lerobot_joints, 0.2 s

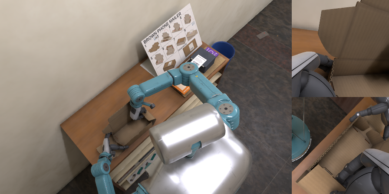R joints 77 25 -81 102 75 -89 -12, 412 -91 86, -2 -52 -85, 4 85 -52, 3, tips 15 36 124, 21 54 125, 4 54 126. L joints 3 28 -17 115 56 -51 39, 412 92 29, -11 -82 -57, -99 4 13, 96, tips 16 15 121, 22 -111 120, 5 -112 122. Torso joints 332. Base. Camera -9 198 1223, 38 -29 -88, -69 -72 -6
{"right_j1.pos": 77.2, "right_j2.pos": 24.8, "right_j3.pos": -80.7, "right_j4.pos": 102.1, "right_j5.pos": 74.6, "right_j6.pos": -89.1, "right_j7.pos": -12.3, "right_grip.pos": 3, "right_thumb_x.pos": 14.5, "right_thumb_y.pos": 35.5, "right_thumb_z.pos": 123.7, "right_index_x.pos": 20.7, "right_index_y.pos": 53.6, "right_index_z.pos": 124.7, "right_middle_x.pos": 3.7, "right_middle_y.pos": 53.7, "right_middle_z.pos": 125.8, "left_j1.pos": 3.3, "left_j2.pos": 28.0, "left_j3.pos": -17.0, "left_j4.pos": 114.7, "left_j5.pos": 55.8, "left_j6.pos": -50.7, "left_j7.pos": 38.8, "left_grip.pos": 100, "left_thumb_x.pos": 16.2, "left_thumb_y.pos": 14.8, "left_thumb_z.pos": 120.7, "left_index_x.pos": 21.6, "left_index_y.pos": -111.1, "left_index_z.pos": 119.8, "left_middle_x.pos": 4.8, "left_middle_y.pos": -112.2, "left_middle_z.pos": 122.3, "t1.pos": 332.3, "forward.pos": 0.0, "left.pos": 0.0, "turn_left.pos": 0.0}

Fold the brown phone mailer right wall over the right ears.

{"right_j1.pos": 73.6, "right_j2.pos": 32.9, "right_j3.pos": -76.4, "right_j4.pos": 107.0, "right_j5.pos": 76.4, "right_j6.pos": -81.9, "right_j7.pos": -16.8, "right_grip.pos": 17, "right_thumb_x.pos": 15.0, "right_thumb_y.pos": 28.6, "right_thumb_z.pos": 124.2, "right_index_x.pos": 20.7, "right_index_y.pos": 61.6, "right_index_z.pos": 125.1, "right_middle_x.pos": 3.7, "right_middle_y.pos": 63.3, "right_middle_z.pos": 125.2, "left_j1.pos": 3.6, "left_j2.pos": 27.9, "left_j3.pos": -17.2, "left_j4.pos": 114.3, "left_j5.pos": 56.0, "left_j6.pos": -51.2, "left_j7.pos": 38.9, "left_grip.pos": 100, "left_thumb_x.pos": 14.0, "left_thumb_y.pos": 5.8, "left_thumb_z.pos": 122.6, "left_index_x.pos": 21.2, "left_index_y.pos": -104.7, "left_index_z.pos": 122.0, "left_middle_x.pos": 3.9, "left_middle_y.pos": -100.9, "left_middle_z.pos": 124.3, "t1.pos": 332.2, "forward.pos": 0.0, "left.pos": -0.1, "turn_left.pos": 0.0}
